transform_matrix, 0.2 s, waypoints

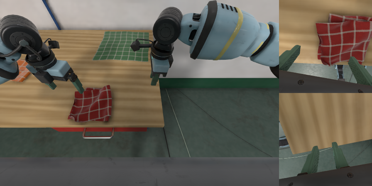R 513 -57 921, 0 9 -100, 100 1 0, 30. L 469 284 919, -1 -1 -100, -17 -99 1, 110. Base. Head 0 55. Camera 194 0 1276, 57 0 -82, 0 -100 0
right matrix: -0.010 1.000 0.001 0.513 0.996 0.010 0.089 -0.057 0.089 0.001 -0.996 0.921; gripper: 0.030
left matrix: 0.985 -0.171 -0.010 0.469 -0.171 -0.985 -0.008 0.284 -0.008 0.009 -1.000 0.919; gripper: 0.110
base: 0.000 0.000 0.000
head: 0.000 0.960

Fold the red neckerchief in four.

left matrix: 0.991 -0.136 -0.009 0.472 -0.136 -0.991 -0.017 0.288 -0.007 0.018 -1.000 0.900; gripper: 0.070
